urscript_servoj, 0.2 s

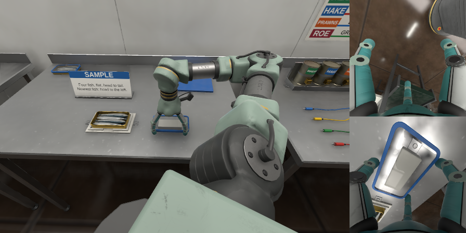R joints 118 96 -123 126 -129 105 62, 292 -465 35, 0 0 -100, -44 90 0, 125, tips 0 -73 147, 61 35 147, -59 34 147. L joints 108 23 68 111 28 120 91, 164 587 233, 0 0 -100, 0 -100 0, 142, tips 0 82 147, 71 -41 147, -71 -41 147. Torso joints 345. Base. Head -62 44. Camera 62 -73 524, 34 -64 -69, -88 -47 0
servoj([2.0584, 1.6744, -2.1535, 2.2014, -2.2477, 1.8398, 1.0796]) # right
rq_move(30) # right
set_thumb([0.000, -0.073, 0.147]) # right
set_index([0.061, 0.035, 0.147]) # right
set_middle([-0.059, 0.034, 0.147]) # right
servoj([1.8915, 0.3960, 1.1831, 1.9307, 0.4823, 2.1013, 1.5859]) # left
rq_move(0) # left
set_thumb([0.000, 0.082, 0.147]) # left
set_index([0.071, -0.041, 0.147]) # left
set_middle([-0.071, -0.041, 0.147]) # left
set_torso([0.345])
set_base([0.000, 0.000, 0.0000])
set_head([-1.0825, 0.7666])

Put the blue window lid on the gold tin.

rq_move(60) # right
set_thumb([0.000, -0.066, 0.148]) # right
set_index([0.049, 0.028, 0.148]) # right
set_middle([-0.051, 0.029, 0.148]) # right
set_base([0.000, 0.000, 0.0002])
set_head([-1.0810, 0.7666])
